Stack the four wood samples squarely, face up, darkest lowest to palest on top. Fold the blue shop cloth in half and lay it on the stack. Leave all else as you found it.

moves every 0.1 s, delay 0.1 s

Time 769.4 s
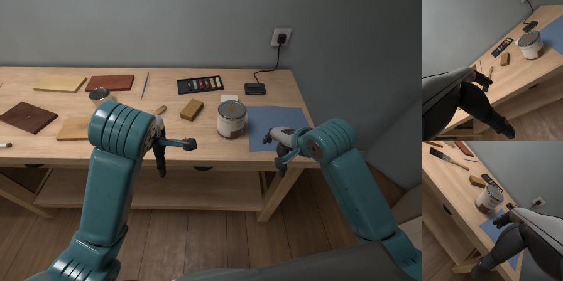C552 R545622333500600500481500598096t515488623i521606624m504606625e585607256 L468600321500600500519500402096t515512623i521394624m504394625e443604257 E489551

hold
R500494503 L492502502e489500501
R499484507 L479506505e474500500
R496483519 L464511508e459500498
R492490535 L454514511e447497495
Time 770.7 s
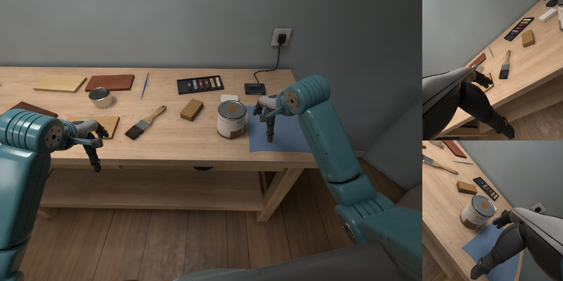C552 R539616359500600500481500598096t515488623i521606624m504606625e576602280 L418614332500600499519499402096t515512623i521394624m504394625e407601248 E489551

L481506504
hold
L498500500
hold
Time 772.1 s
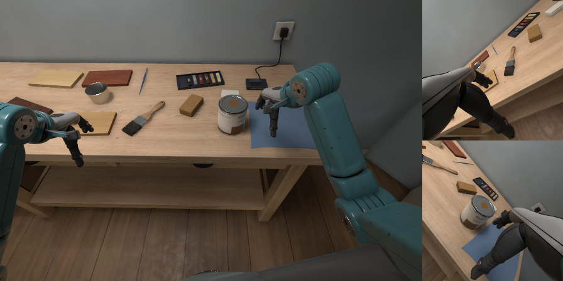C552 R540607357500600500481500598096t515488623i521606624m504606625e576599282 L412607332500600500519500402096t515512623i521394624m504394625e402597248 E489551

Re498514514 Le496515512
Re498514514 Le496514513
Re498514515 L500500500e497514513
R500500500e497513515 Le497514514
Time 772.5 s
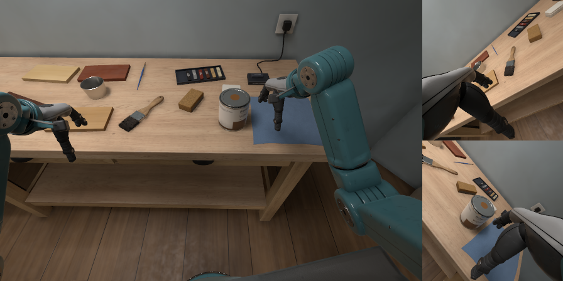C552 R540598355500600500481500598096t515488623i521606624m504606625e576596286 L412598330500600500519500402096t515512623i521394624m504394625e401594251 E489551

Re497512514 Le497512513
Re498510512 L500500500e498510511
R500501500e498507509 L500501500e499508508
Re499506507 Le499506506
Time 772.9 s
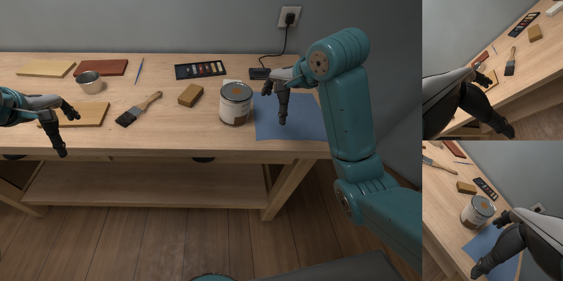C552 R541590353500600500481500598096t515488623i521606624m504606625e575594289 L413590328500600500519500402096t515512623i521394624m504394625e400591255 E489551

hold
hold
hold
hold
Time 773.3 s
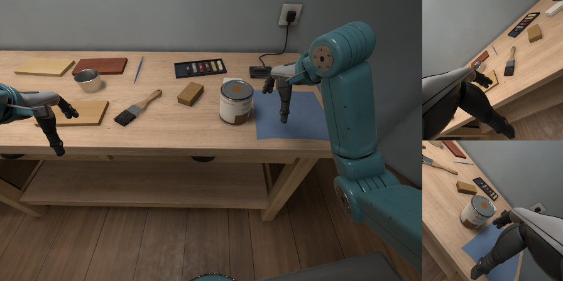C552 R541588353500600500481500598096t515488623i521606624m504606625e575594291 L413589328500600500519500402096t515512623i521394624m504394625e400591256 E489551

hold
hold
hold
Le487494497
Le474485494
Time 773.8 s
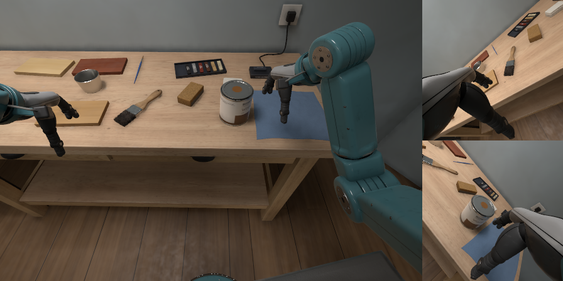C552 R541589353500600500481500598096t515488623i521606624m504606625e575594291 L413589328500600500519500402096t515512623i521394624m504394625e400591256 E489551

Le469478492
Le470475491
Le472473491
Le474472492
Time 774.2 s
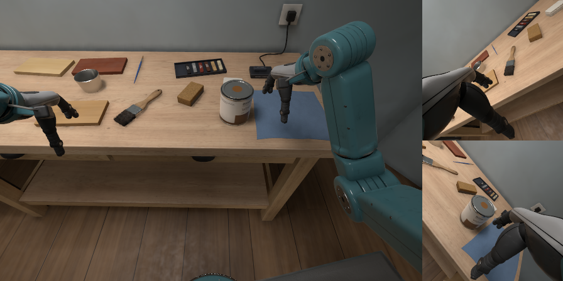C552 R541588353500600500481500598096t515488623i521606624m504606625e575594291 L413588327499600500519500402096t515512623i521394624m504394625e388583253 E489551

Le477473493
hold
Le495493498
hold
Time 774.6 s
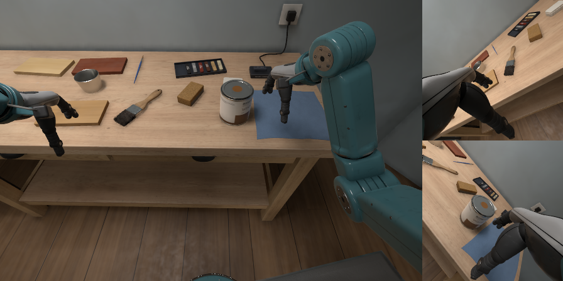C552 R541588353500600500481500598096t515488623i521606624m504606625e575594291 L413588327500600500519500402096t515512623i521394624m504394625e380573250 E489551

hold
hold
hold
Re517492502
Re532484504
